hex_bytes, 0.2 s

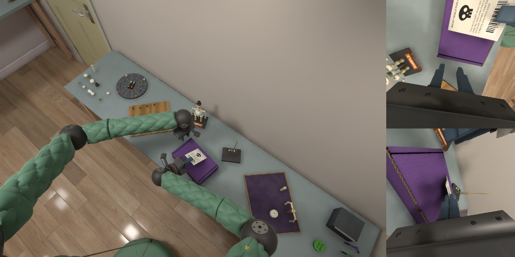R -20 1132 381, 65 50 57, 38 -87 33, 0. L -50 1124 514, 0 100 -1, -75 0 -66, 30. Base. Camera 1266, 0 89 45, 100 0 0

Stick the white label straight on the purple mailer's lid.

7F670181B800800800FFCA69834867800800800BFA800800800
